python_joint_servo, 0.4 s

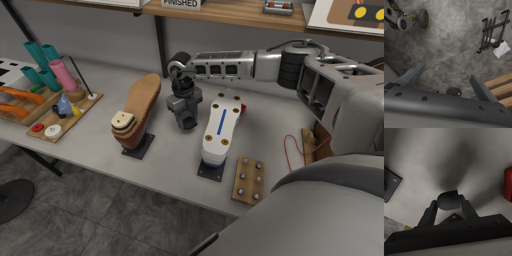R joints 68 42 -85 82 -100 85 32, 467 -245 843, -13 -2 -99, 12 -99 0, 51. L joints 32 120 -72 113 104 -49 -8, 199 538 918, 0 0 -100, 0 100 0, 110. Torso joints 442. Base. Head -32 50. Camera 105 -40 1310, 54 -33 -77, -52 -85 0
right.servo_j([1.194, 0.741, -1.475, 1.430, -1.751, 1.487, 0.566])
right.gripper.move(0.051)
left.servo_j([0.558, 2.102, -1.258, 1.975, 1.819, -0.852, -0.138])
left.gripper.move(0.110)
torso.move(0.442)
base.move(0.000, 0.000, 0.000)
head.move(-0.551, 0.879)

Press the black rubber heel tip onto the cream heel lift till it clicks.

right.servo_j([1.320, 0.730, -1.415, 1.550, -1.700, 1.626, 0.683])
right.gripper.move(0.041)
head.move(-0.549, 0.879)
